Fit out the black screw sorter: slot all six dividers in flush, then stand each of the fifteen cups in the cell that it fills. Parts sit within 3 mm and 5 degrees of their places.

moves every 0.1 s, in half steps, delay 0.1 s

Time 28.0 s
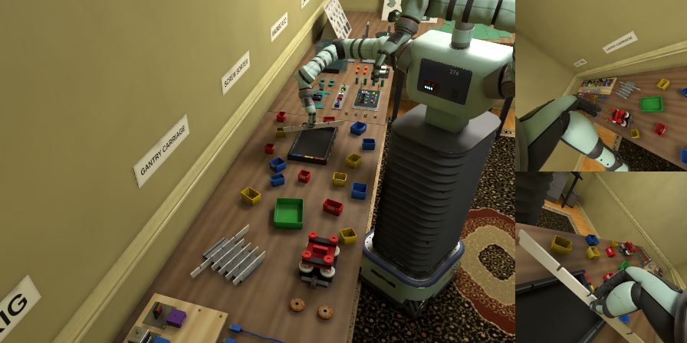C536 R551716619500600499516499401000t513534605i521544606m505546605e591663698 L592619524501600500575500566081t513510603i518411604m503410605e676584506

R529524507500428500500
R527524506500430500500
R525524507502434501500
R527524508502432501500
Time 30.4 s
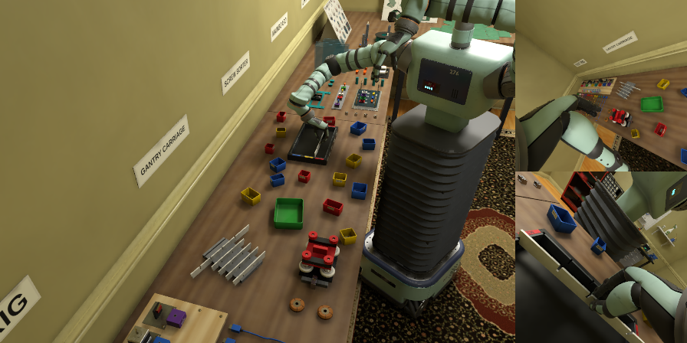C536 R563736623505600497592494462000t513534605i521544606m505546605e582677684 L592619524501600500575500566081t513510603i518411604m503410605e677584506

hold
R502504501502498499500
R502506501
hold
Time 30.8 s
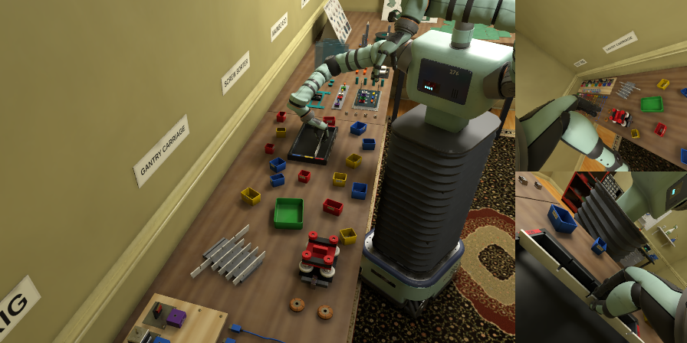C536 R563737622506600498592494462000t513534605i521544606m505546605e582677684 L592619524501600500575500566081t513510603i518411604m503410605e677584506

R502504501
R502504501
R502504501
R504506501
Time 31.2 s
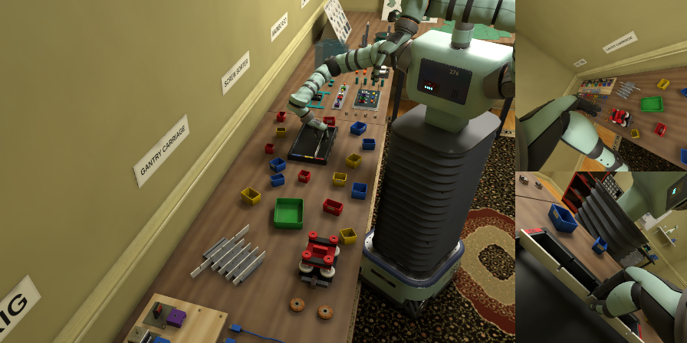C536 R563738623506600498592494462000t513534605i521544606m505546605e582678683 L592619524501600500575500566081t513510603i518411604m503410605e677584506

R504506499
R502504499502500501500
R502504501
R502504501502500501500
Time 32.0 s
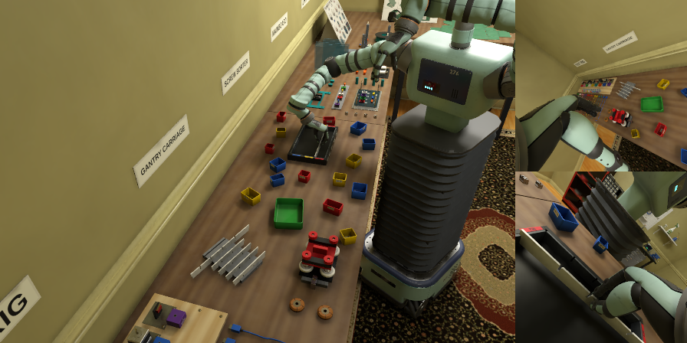C536 R563739622505600499592495462000t513534605i521544606m505546605e582679683 L592619524501600500575500566081t513510603i518411604m503410605e677584506

R502510499t500503499i499498499m500499499
R502508499t500499500i500501500m500501500
R502506501t500499500
Rt500498500i500502500m500502500
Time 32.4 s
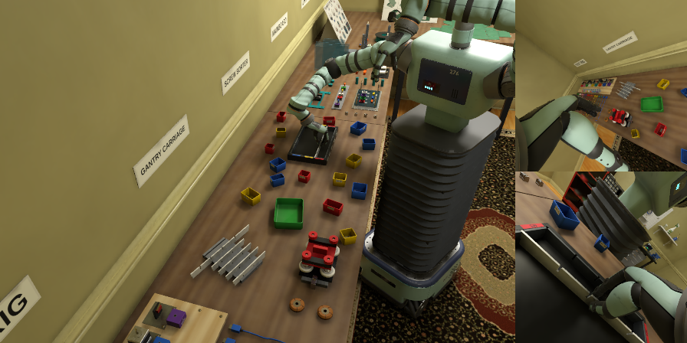C536 R563741622506600499592494462001t513532605i520545606m506547605e582680682 L592619524501600500575500566081t513510603i518411604m503410605e677584506

Rt500498500i500502500m500503500
Rt500495500i500508500m500506500
Rt500494500i500508500m500506500
Ri500506499m500504500e502506499
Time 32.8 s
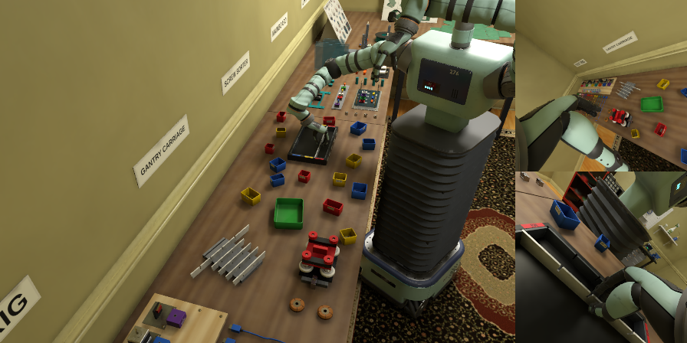C536 R563741622505600499592495462009t513529605i520550606m506551605e582680682 L592619524501600500575500566081t513510603i518411604m503410605e677584506

Ri500502499e514528496
R504500499e527552487
Re535564479
R502500499500500500500e536564471
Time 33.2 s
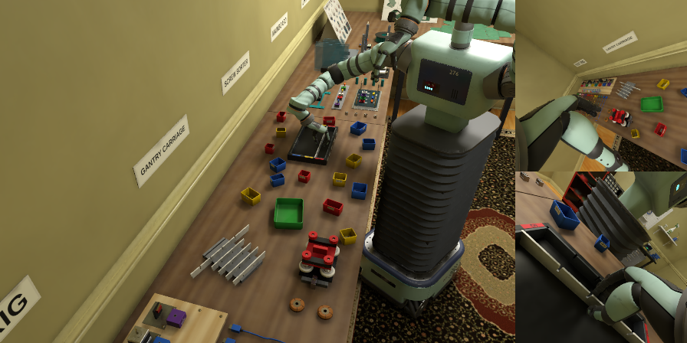C536 R563741622506600499592494462016t513526605i520554605m506554605e586686681 L592619524501600500575500566081t513510603i518411604m503410605e677584506

R502502501e533560466
Re530552463
Re525544464
Re514530473
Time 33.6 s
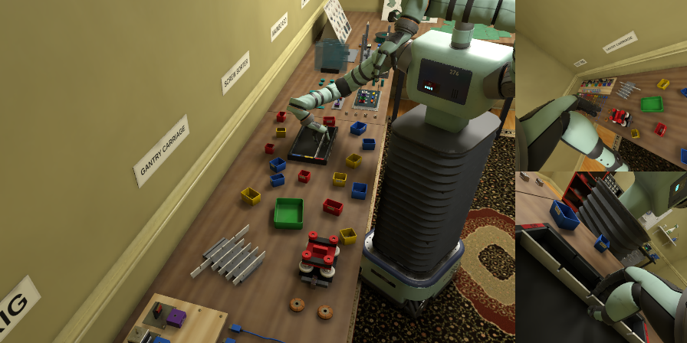C536 R563741623506600498592494462016t513525605i520554605m506554605e594700674 L592619524501600500575500566081t513510603i518411604m503410605e677584506

hold
hold
hold
hold
R502490499
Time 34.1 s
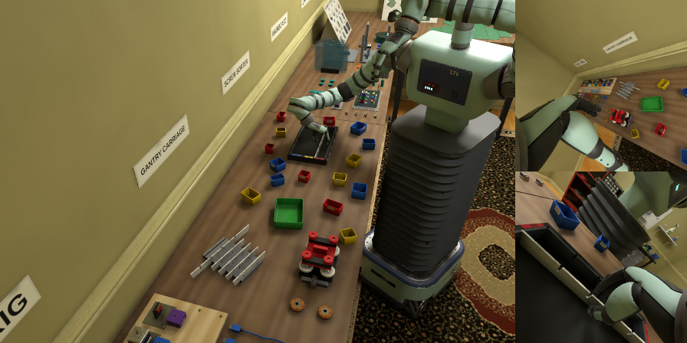C536 R563741622506600499592494462016t513525605i520554605m506554605e596704671 L592619524501600500575500566081t513510603i518411604m503410605e676584506

R502476499
R504454501e474458530
R502436501500502500500e463440541
R495436496500512500500e467444534
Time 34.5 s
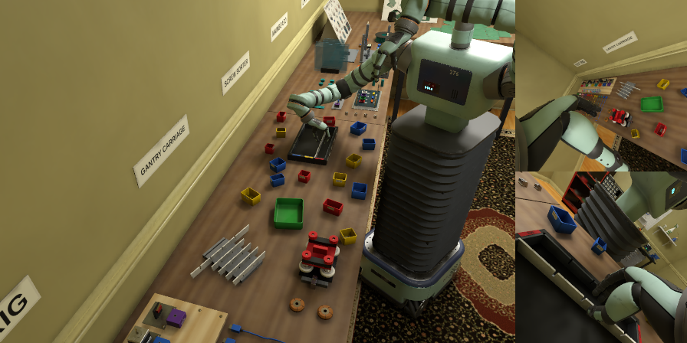C536 R563735622506600499592494462016t513525605i520554605m506554605e593699674 L592619524501600500575500566081t513510603i518411604m503410605e676584506

R488448490500524500500e477458522
R478462483502542501500e491482510
R469476478504560501500e503506497
R464482475504566501500e509518492
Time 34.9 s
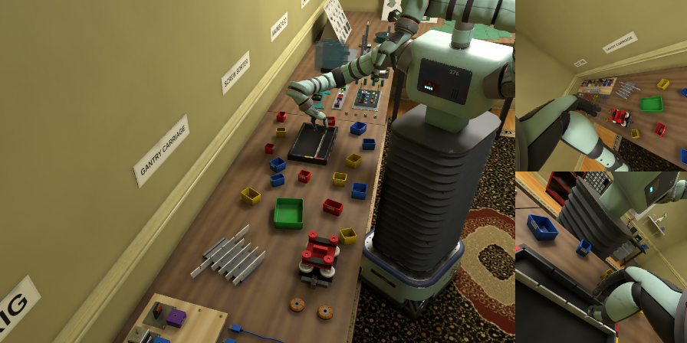C536 R560723620505600499584496445016t513525605i520554605m506554605e588691680 L592619524501600500575500566081t513510603i518411604m503410605e676584506

R463484477501566502500e511520491
R465486477501564502500e512520489
R465484477503566503500e510518486
R464484475503568503500e510518486
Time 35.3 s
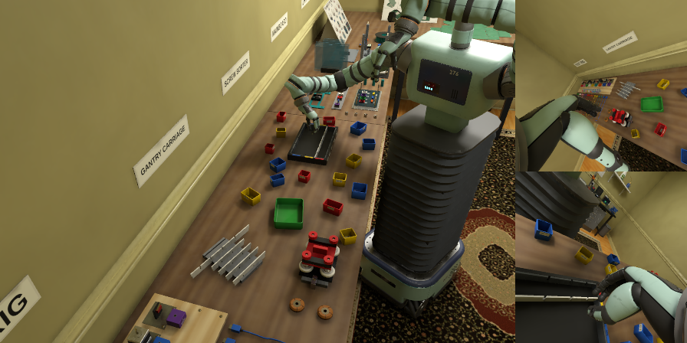C536 R551719615504600499547498412016t513525605i520554605m506554605e591695678 L592619524501600500575500566081t513510603i518411604m503410605e677584506

R462484472501570502500e506518485
R462484474501568504500e505518485
R466486475501566504500e503514482
R466484475501566504500e497512480
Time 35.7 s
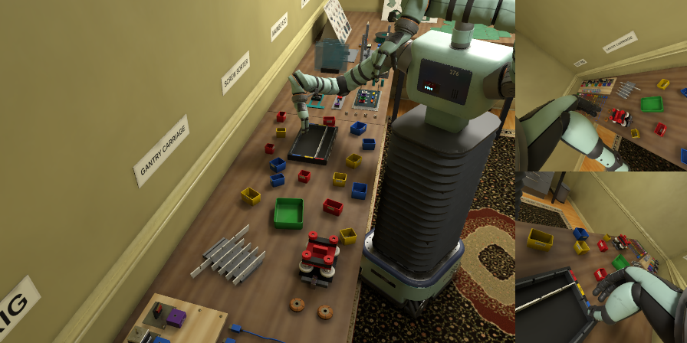C536 R542715609502600500496500400016t513525605i520554605m506554605e592699674 L592619524501600500575500566081t513510603i518411604m503410605e676584506

R467486478501562504500e494508477
R476490482501546502500e493506481
R487494488499528502500
R497500495499514502500
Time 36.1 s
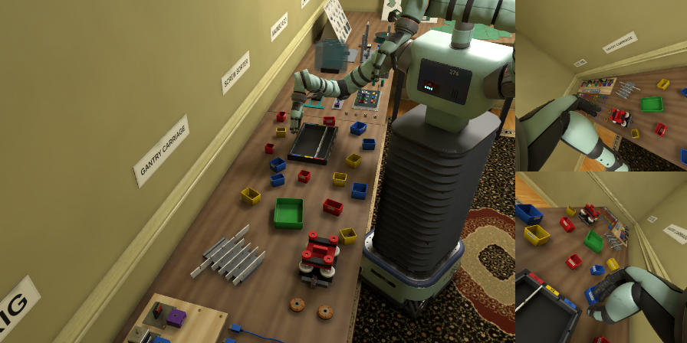C536 R534712605500600500453500412016t513525605i520554605m506554605e592701670 L592619524501600500575500566081t513510603i518411604m503410605e677584506

hold
R502500501
hold
hold
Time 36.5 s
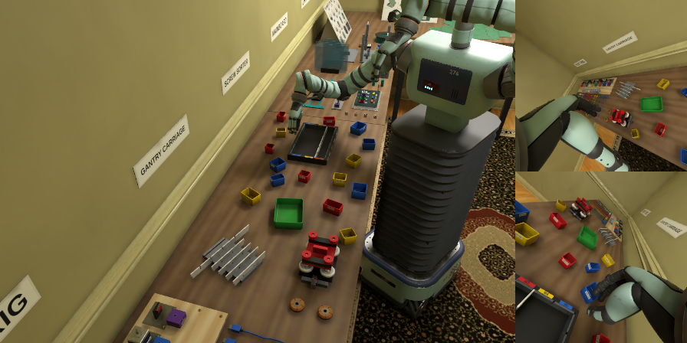C536 R533712604500600500448500415016t513525605i520554605m506554605e592701669 L592619524501600500575500566081t513510603i518411604m503410605e676584506

B504502500
B510506500
B517510500
B525514500
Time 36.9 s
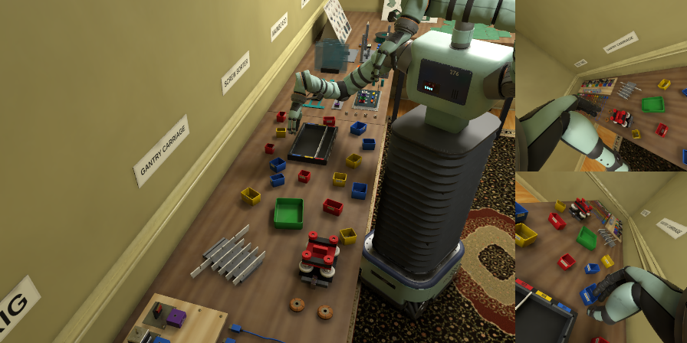C536 R533712602500600499448499415016t513525605i520554605m506554605e591701667 L591619522500600499575500566081t513510603i518411604m503410605e676584504

B532518500
B538521500
B543524500
B547527500
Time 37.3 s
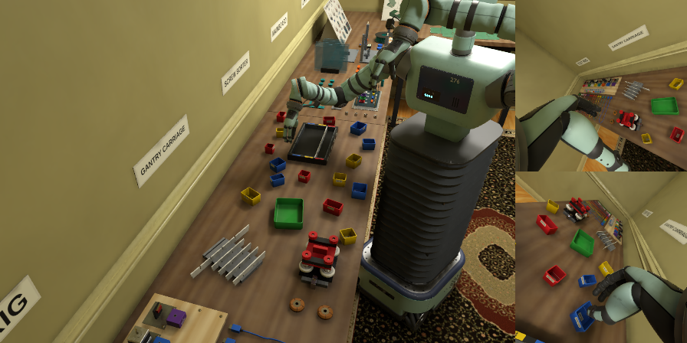C536 R527712585500600500448500415016t513525605i520554605m506554605e586701652 L585619505501600500575500566081t513510603i518411604m503410605e671584489

B551530500
B555532499
B558533499
B560534500
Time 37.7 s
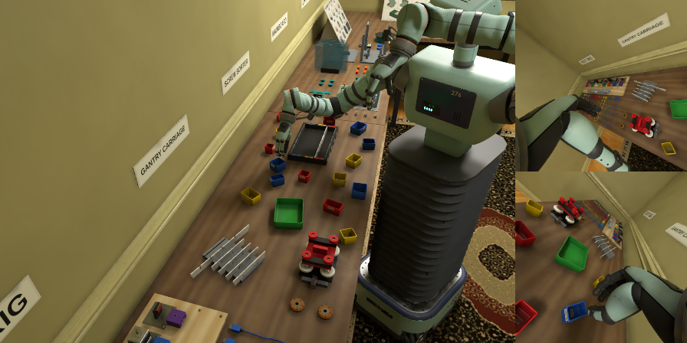C536 R518712560500600500448500415016t513525605i520554605m506554605e577701628 L576619480500600500575500566081t513510603i518411604m503410605e662584465

B560534500
B560534500
B558533500
B556532500
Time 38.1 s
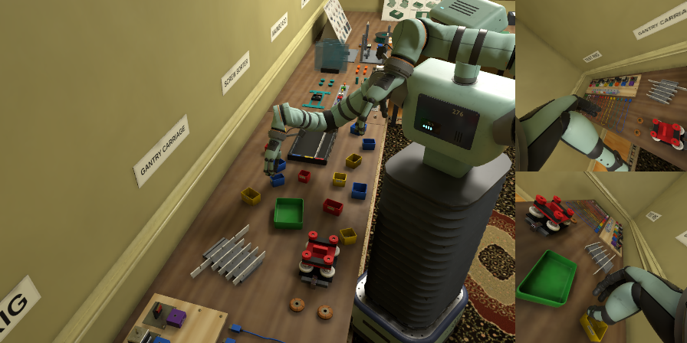C536 R508712530500600500448500415016t513525605i520554605m506554605e567701599 L566619450501600500575500566081t513510603i518411604m503410605e652584436

B554531500
B550529500
B545526500
B540523500
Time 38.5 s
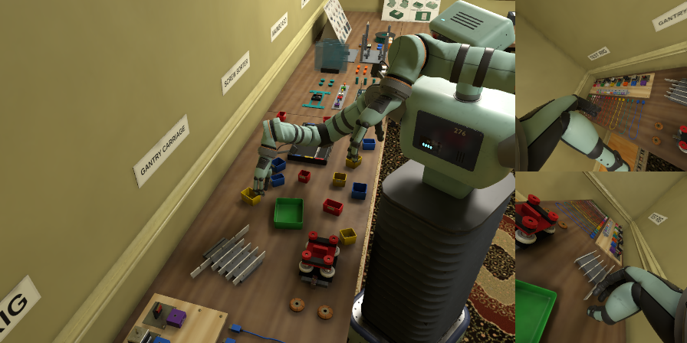C536 R499712505500600500448500415016t513525605i520554605m506554605e559701573 L557619425501600500575500566081t513510603i518411604m503410605e643584410

B535519500
B528516500
B521512500
B515508500
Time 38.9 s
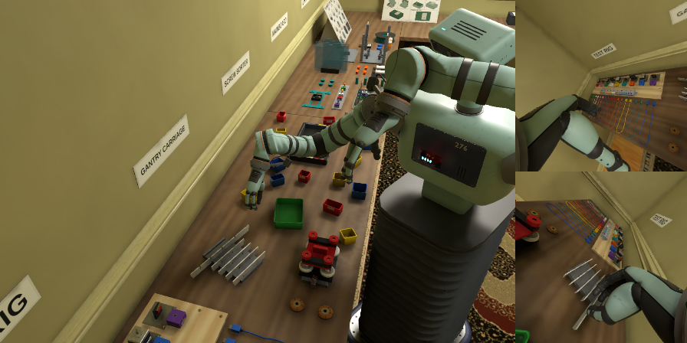C536 R494712489500600500448500415016t513525605i520554605m506554605e553701556 L552619409501600500575499566081t513510603i518411604m503410605e637583393

B508504500
hold
hold
hold
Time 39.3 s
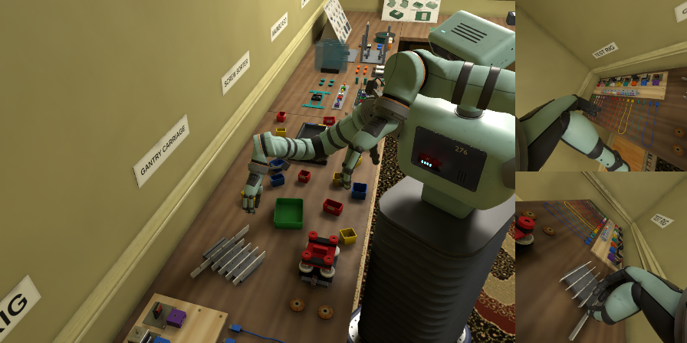C536 R492712486500600500448500415016t513525605i520554605m506554605e551701552 L551619406501600500575500566081t513510603i518411604m503410605e636583388

hold
hold
hold
hold
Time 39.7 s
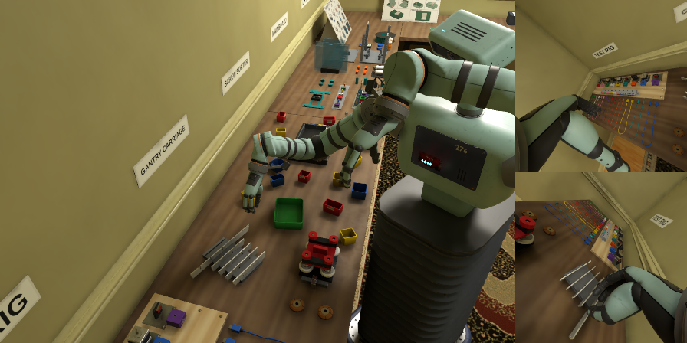C536 R492712486500600500448500415016t513525605i520554605m506554605e551701552 L550619406501600500575500566081t513510603i518411604m503410605e635584388

hold
R502500501500502500500
R497504497500510500500
R490508491500520500500
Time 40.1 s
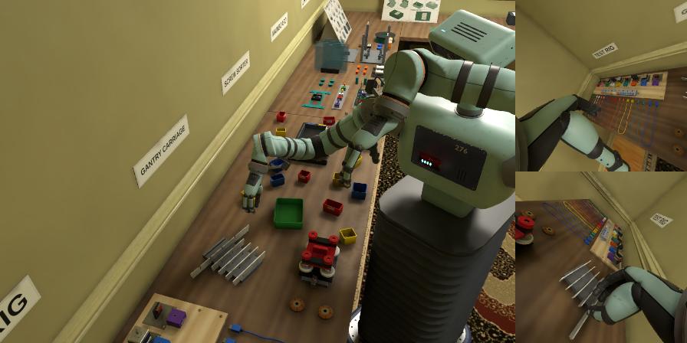C536 R492712486500600500446500416016t513525605i520554605m506554605e551701552 L551619407501600500575500566081t513510603i518411604m503410605e635584388

R480512484500538500500
R469516478500556500500e496518457
R463520477499564502500e494522444
R464520475499566502500e491520437
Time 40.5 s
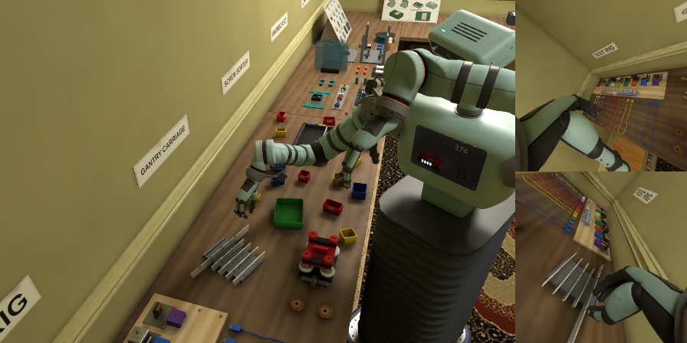C536 R486715483501600500422500438016t513525605i520554605m506554605e550704546 L551619407501600500575500566081t513510603i518411604m503410605e635584388

R464520475500570500500
R462520474502572501500
R462520474501570502500
R462520474501568502500
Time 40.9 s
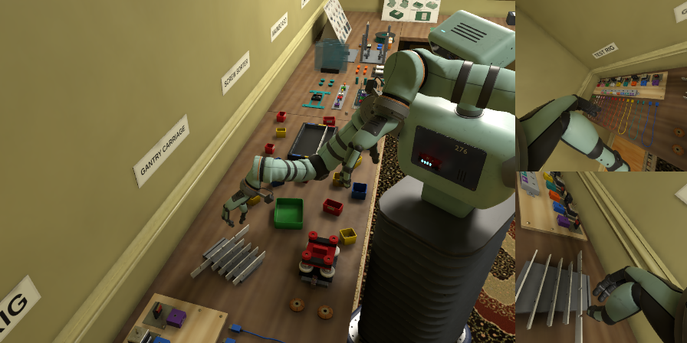C536 R477720477501600500401501486016t513525605i520554605m506554605e548707531 L551619407501600500575500566081t513510603i518411604m503410605e635584389

R462522474501568502500
R462522474499570502500
R464522475500568500500
R467524478502562501500
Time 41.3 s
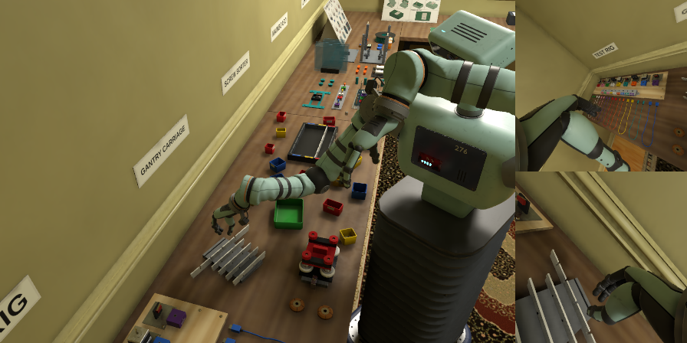C536 R468724472500600499407501537016t513525605i520554605m506554605e545706511 L551619407501600500575500566081t513510603i518411604m503410605e635584389

R476530482501546502500
R484538489501530502500
R495534496500516500500
R500524500500506500500
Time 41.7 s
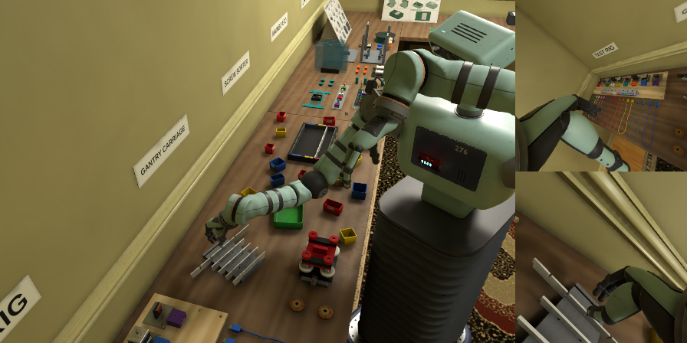C536 R463731468500600500423500564016t513525605i520554605m506554605e542700498 L551619406501600500575500566081t513510603i518411604m503410605e635584389

R502512501
hold
hold
R502508499e494496505
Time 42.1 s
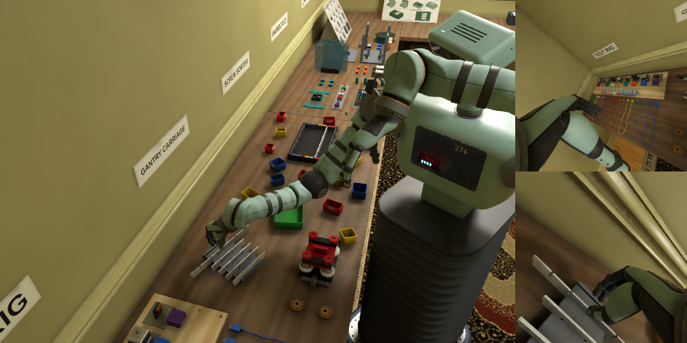C536 R463734468500600500424500565016t513525605i520554605m506554605e541699497 L551619407501600500575500566081t513510603i518411604m503410605e635584389

R503516497500498500500e494496507
R503522497
R504526499499498502500t500504500i500498500m500497500
R504524499t500506500i500496500m500495500
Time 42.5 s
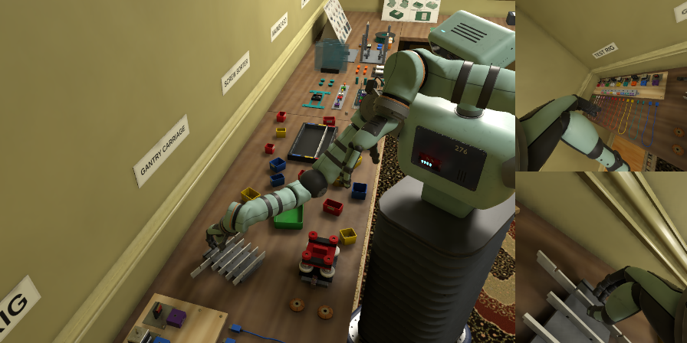C536 R463737468500600500423500564016t513525605i520554605m506554605e541699498 L551619407501600500575500566081t513510603i518411604m503410605e635584389

R502520499500498500500t500506500m500495500
R502510499t500505500i500496500m500495500
Rt500505500i500496500m500495500
Rt500505500i500496500m500495500
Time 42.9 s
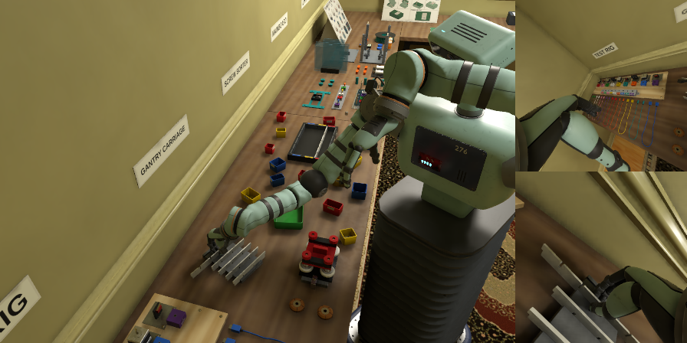C536 R463741467500600500423500563004t513532605i520549605m506548605e541700499 L551619407501600500575500566081t513510603i518411604m503410605e635584389

Ri499495500
Rt500500499i499495500m500500499
R502500501t500505499i499499500m499497499
R502498501t501509497i499498499m499495498
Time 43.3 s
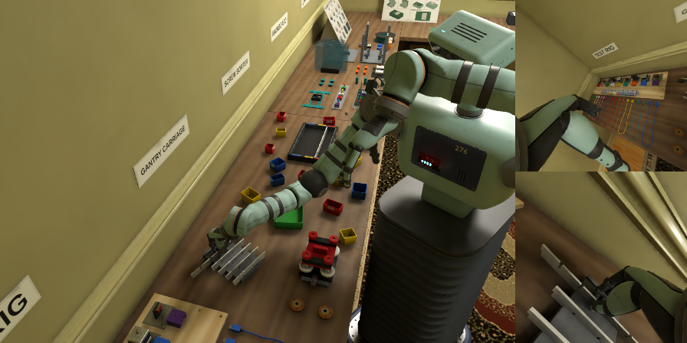C536 R463741467500600500423500563001t513533605i520546606m506546606e541700499 L551619407501600500575500566081t513510603i518411604m503410605e635584389

R502486501t501514495i499497498m499494497
R504474501t501514495i499495498m500493497
R504456501
R505442504t501512496
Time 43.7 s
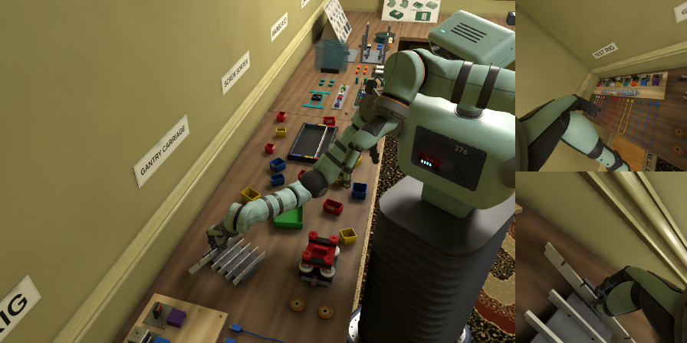C536 R463737468500600500423500563000t513535605i520546606m506546606e541700498 L551619407501600500575500566081t513510603i518411604m503410605e635584389

R510442522500498500500
R518454545500496500500
R530474576502494501500e523532549
R539492601502494501500e533542570
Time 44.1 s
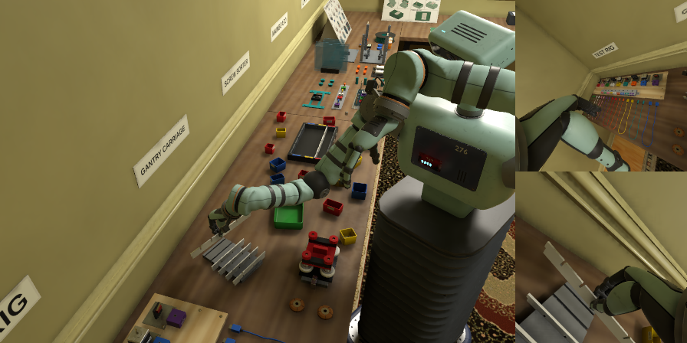C536 R466725475500600499421500561000t513535605i520546606m506546606e543702500 L551619406501600500575500566081t513510603i518411604m503410605e635584389

R543500609501494498500e540540576
R543504609501494498500
R542504612502494501500
R543504615502492501500
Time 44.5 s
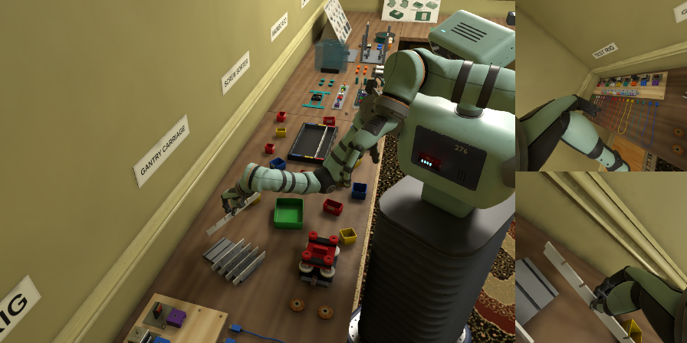C536 R475725498499600499418500557000t513535605i520546606m506546606e552711517 L551619407501600500575500566081t513510603i518411604m503410605e635584389

R545504617501492498500e547514589
R545504617501494498500e548504591
R542502612500494500500e549498587
R539502609502494501500e550490584
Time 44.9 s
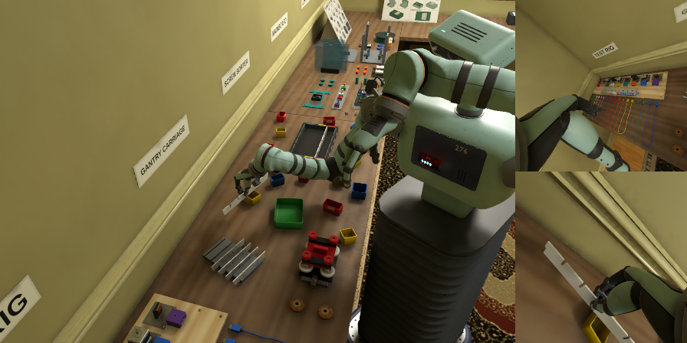C536 R484725524500600499415500553000t513535605i520546606m506546606e564715537 L551619407501600500575500566081t513510603i518411604m503410605e635584388

R538504611502494499500e553484582
R539502614501494498500e557476582
R541502616500496500500e562472579
R540502618500496500500
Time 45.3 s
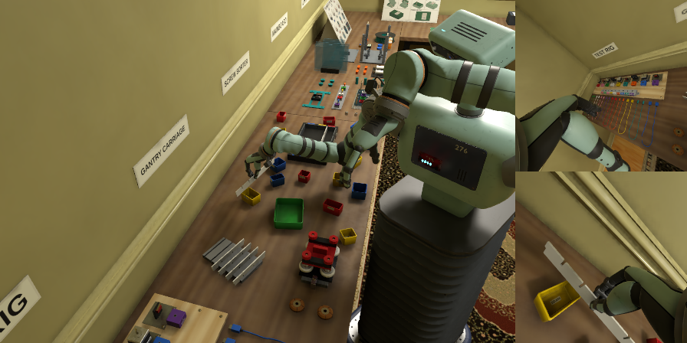C536 R492726549500600500412500548000t513535605i520546606m506546606e577711556 L551619407501600500575500566081t513510603i518411604m503410605e635584388

R539502614500494500500
R539502607502494501500
R543502609502494501500
R551502609502494501500
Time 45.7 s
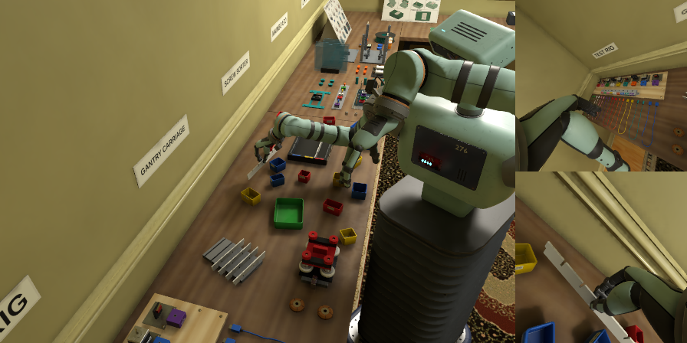C536 R501726575500600500410500544000t513535605i520546606m506546606e591704570 L551619407501600500575500566081t513510603i518411604m503410605e635584388

R566502601500494500500
R580502590500494500500
R585502579502494501500e577472508
R587504574500494500500e572474503
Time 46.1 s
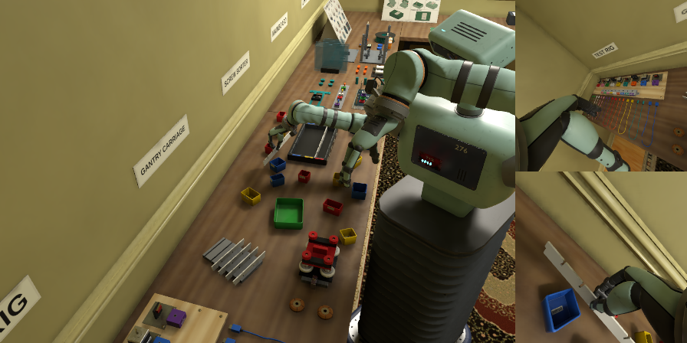C536 R516726596500600500408500540000t513535605i520546606m506546606e607696577 L551619407501600500575500566081t513510603i518411604m503410605e635584388

R591504575500494500500e568468501
R594502578500494500500e565466500 L502502499
R595504580501494498500e557468498
R592506577501494498500e544472498
